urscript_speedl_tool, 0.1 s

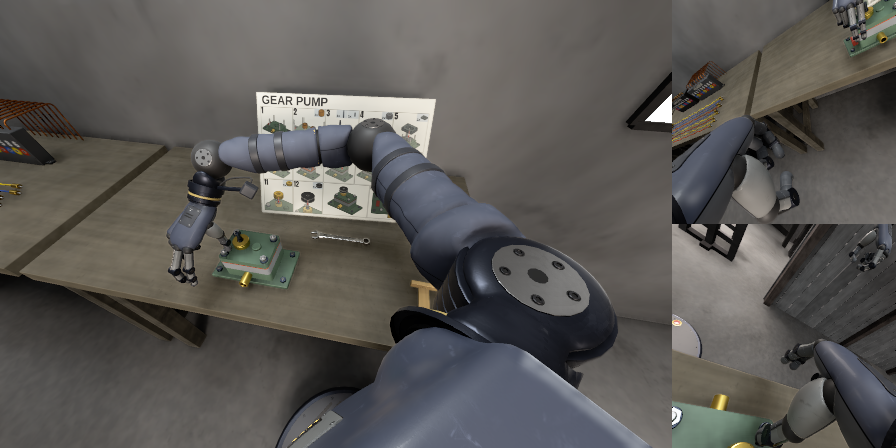R -280 443 287, -3 100 -8, -44 -8 -89, 87, tips 17 -4 125, 24 98 126, 6 98 125, -10 40 66, -22 39 60. L -532 314 -85, 0 100 0, 21 0 -98, 9, tips 18 -30 107, 18 -64 108, 6 -43 74, -10 -40 66, -22 -39 60. Base. Head -42 48. Camera 1414, 0 74 67, 100 0 0

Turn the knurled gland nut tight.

speedl(in_tool([-0.005, -0.080, -0.004, 0.00, 0.00, 0.00]), a=5) # right
rq_move(25) # right
set_thumb([-0.010, -0.003, 0.003]) # right
set_index([0.000, 0.000, 0.000]) # right
set_middle([0.000, 0.000, 0.000]) # right
set_ring([0.000, 0.000, 0.000]) # right
set_little([0.000, 0.000, 0.000]) # right
speedl(in_tool([0.000, 0.000, 0.000, 0.00, 0.00, 0.00]), a=5) # left
rq_move(231) # left
set_thumb([0.000, 0.000, 0.000]) # left
set_index([0.000, 0.000, 0.000]) # left
set_middle([0.000, 0.000, 0.000]) # left
set_ring([0.000, 0.000, 0.000]) # left
set_little([0.000, 0.000, 0.000]) # left
set_base([0.001, 0.000, 0.01])
set_head([0.00, 0.00])
